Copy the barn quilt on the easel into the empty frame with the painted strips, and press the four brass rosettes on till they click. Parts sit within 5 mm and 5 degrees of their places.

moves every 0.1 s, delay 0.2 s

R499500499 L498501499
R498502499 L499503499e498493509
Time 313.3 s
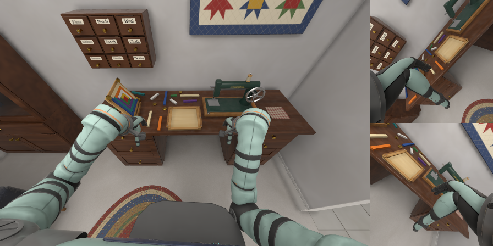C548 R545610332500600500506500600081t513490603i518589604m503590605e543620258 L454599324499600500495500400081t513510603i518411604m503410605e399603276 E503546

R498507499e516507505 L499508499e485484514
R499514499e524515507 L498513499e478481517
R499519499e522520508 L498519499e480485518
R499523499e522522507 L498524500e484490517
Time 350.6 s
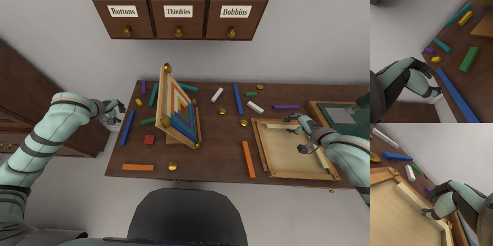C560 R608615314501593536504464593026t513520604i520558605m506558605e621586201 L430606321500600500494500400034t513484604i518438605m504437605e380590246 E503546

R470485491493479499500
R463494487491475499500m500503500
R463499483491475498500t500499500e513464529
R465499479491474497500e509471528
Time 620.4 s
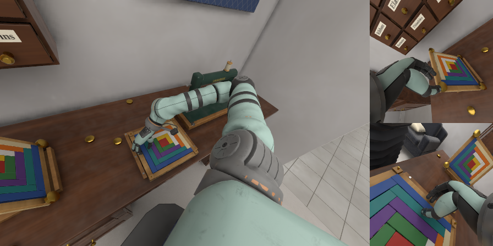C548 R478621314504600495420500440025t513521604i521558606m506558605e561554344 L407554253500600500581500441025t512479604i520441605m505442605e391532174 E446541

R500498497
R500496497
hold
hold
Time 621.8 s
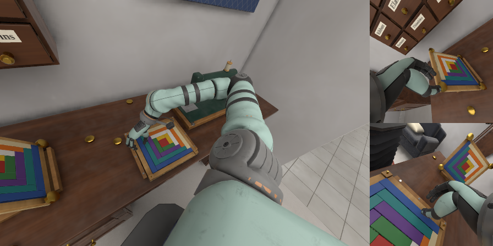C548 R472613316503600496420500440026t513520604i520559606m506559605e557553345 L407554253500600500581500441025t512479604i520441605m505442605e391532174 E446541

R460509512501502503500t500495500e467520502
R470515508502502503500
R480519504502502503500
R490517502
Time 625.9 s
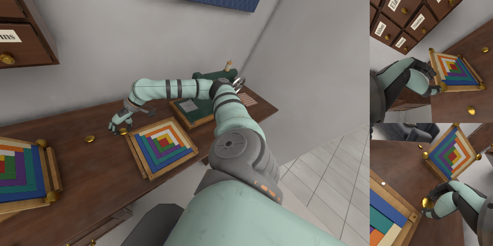C548 R455613330496600498417496444027t513521604i520560605m505561605e546560347 L407554253500600500581500441025t512479604i520441605m505442605e391532174 E446541

R506503502
hold
R501501498
hold
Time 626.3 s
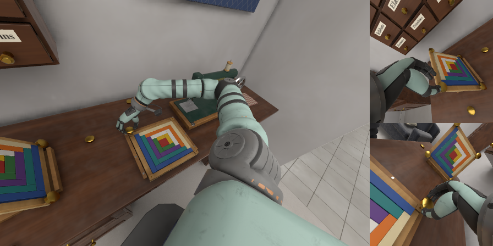C548 R459615333496600498417496444027t513521604i520560605m505561605e551559346 L407554253500600500581500441025t512479604i520441605m505442605e391532174 E446541

hold
R500504498
R500507498
R500508498
R500508498
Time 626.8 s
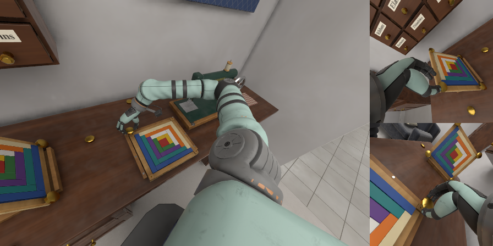C548 R459616333496600498418496444027t513521604i520560605m505561605e551559346 L407554253500600500581500441025t512479604i520441605m505442605e391532174 E446541

R500507499500500500500
R500505499
R500504498
R500504498
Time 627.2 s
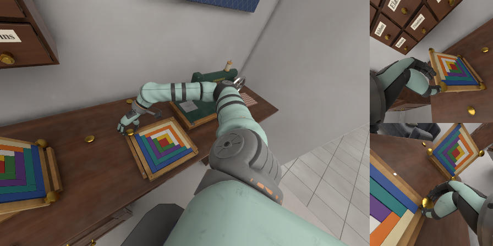C548 R459619333496600498418496444027t513521604i520560605m505561605e550562346 L407554253500600500581500441025t512479604i520441605m505442605e391532174 E446541

hold
hold
hold
hold
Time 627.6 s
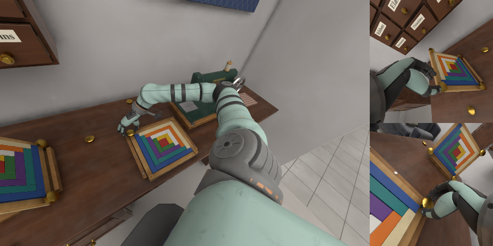C548 R459620333496600498418496443027t513521604i520560605m505560605e550562346 L407554253500600500581500441025t512479604i520441605m505442605e391532174 E446541

R500502498t501523492i498489497m500489496
R500504498t502529489i498486496m500486495
R500505498i498485496
R500505498t503530488m500486495
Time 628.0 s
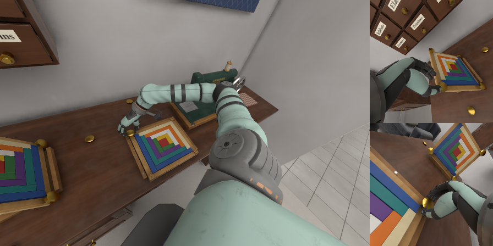C548 R459621333496600498418496443026t513521604i520560605m505560605e550563346 L407554253500600500581500441025t512479604i520441605m505442605e391532174 E446541

R500506498
R500507498
hold
R500506498
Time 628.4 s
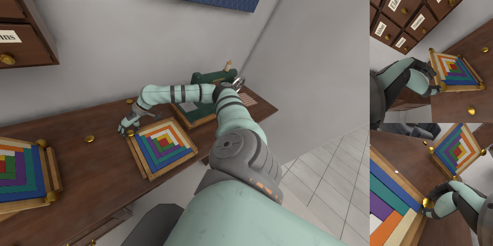C548 R459622333496600498418496443026t512521604i520559605m505559604e550563346 L407554254500600500581500441025t512479604i520441605m505442605e391532174 E446541

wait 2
R500503498
R500501498t502523492i498489497m500490497
Rt501508498i499496499m500496499
Rt500499500i500501500m500501500
Rt500499500i500501500
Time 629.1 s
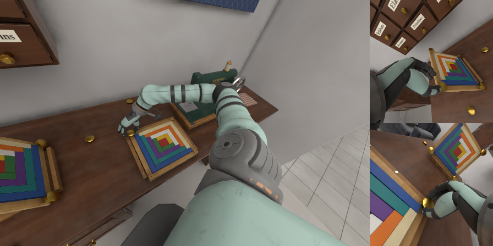C548 R459621333496600498418496443026t512521604i520559605m505560604e550563346 L407554254500600500581500441025t512479604i520441605m505442605e391532174 E446541

Rt500499500i500502500m500502500
Rt500499500i500502500m500502500
Rt500494500i500506500m500506500
Rt500492500i500506500m500506500
